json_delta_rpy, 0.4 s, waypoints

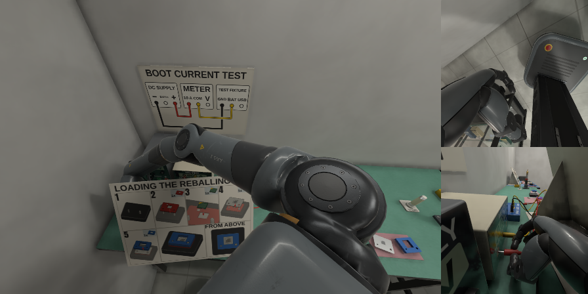R 509 -203 806, 19 -56 -81, -86 -49 14, 2, tips 17 30 108, 24 52 108, 6 45 64, -14 43 57. L 102 225 724, -66 -65 -39, 0 -52 85, 29, tips 17 -15 108, 27 -77 109, 6 -44 75, -13 -40 67. Base. Head -43 45. Camera 110 -55 1447, 52 -49 -70, -68 -73 0

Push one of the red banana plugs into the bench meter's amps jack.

{"right": {"position": {"x": 5.3, "y": 2.1, "z": 6.1}, "rotation": {"roll": 2.4, "pitch": -3.0, "yaw": -4.9}, "grip": 0.00, "thumb": {"thumb_x": 2.2, "thumb_y": 5.9, "thumb_z": -2.0}, "index": {"index_x": 0.0, "index_y": -7.0, "index_z": -4.9}, "middle": {"middle_x": 0.0, "middle_y": 0.0, "middle_z": -0.1}, "ring": {"ring_x": 0.1, "ring_y": 0.0, "ring_z": -0.1}}, "left": {"position": {"x": 0.0, "y": -0.2, "z": 0.1}, "thumb": {"thumb_x": 0.1, "thumb_y": 0.3, "thumb_z": 0.2}, "index": {"index_x": 0.0, "index_y": -0.3, "index_z": -0.2}, "middle": {"middle_x": 0.0, "middle_y": -0.1, "middle_z": 0.0}, "ring": {"ring_x": 0.0, "ring_y": 0.1, "ring_z": 0.1}}, "head": {"pan": 0.1, "tilt": 0.0}}
